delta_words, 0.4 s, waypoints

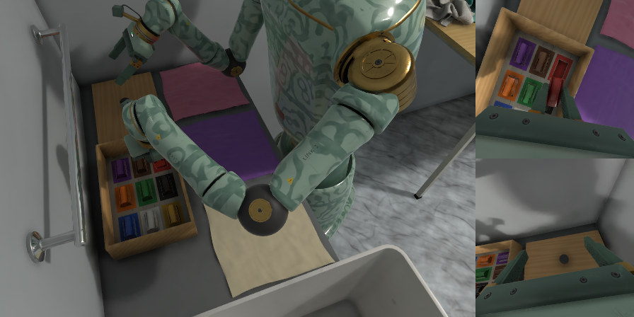R -343 605 763, -72 65 -27, -35 -1 94, 110. L -212 681 510, -14 95 27, 88 0 47, 25. Base. Camera 782, 0 81 59, 100 1 0

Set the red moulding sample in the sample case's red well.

R right 0 L left 12 down 53 away 44 tipaway 1 cw 10 tipright 2 close 3
